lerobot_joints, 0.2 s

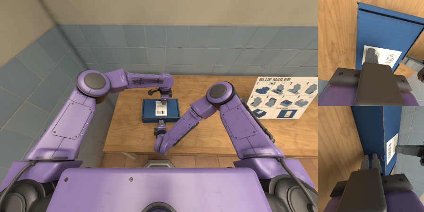R joints 89 2 43 118 -124 -109 86, 406 -16 44, 82 1 -57, 57 2 82, 12. L joints 98 -2 56 66 -46 -74 -9, 537 -35 89, 0 0 -100, -100 -2 0, 0. Torso joints 778. Base. Head 0 57. Camera 120 0 700, 54 0 -84, 0 -100 0
{"right_j1.pos": 89.2, "right_j2.pos": 1.9, "right_j3.pos": 43.4, "right_j4.pos": 117.5, "right_j5.pos": -124.1, "right_j6.pos": -109.2, "right_j7.pos": 85.5, "right_grip.pos": 13, "left_j1.pos": 98.4, "left_j2.pos": -1.7, "left_j3.pos": 55.8, "left_j4.pos": 66.0, "left_j5.pos": -45.7, "left_j6.pos": -74.1, "left_j7.pos": -8.8, "left_grip.pos": 0, "t1.pos": 777.6, "forward.pos": 0.0, "left.pos": 0.0, "turn_left.pos": 0.0, "pan.pos": -0.1, "tilt.pos": 57.4}

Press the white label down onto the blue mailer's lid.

{"right_j1.pos": 89.2, "right_j2.pos": 2.0, "right_j3.pos": 43.4, "right_j4.pos": 117.4, "right_j5.pos": -124.2, "right_j6.pos": -108.9, "right_j7.pos": 85.4, "right_grip.pos": 13, "left_j1.pos": 102.7, "left_j2.pos": 0.4, "left_j3.pos": 53.9, "left_j4.pos": 79.2, "left_j5.pos": -49.0, "left_j6.pos": -68.7, "left_j7.pos": -1.8, "left_grip.pos": 0, "t1.pos": 777.4, "forward.pos": 0.0, "left.pos": 0.0, "turn_left.pos": 0.0, "pan.pos": 0.0, "tilt.pos": 57.3}
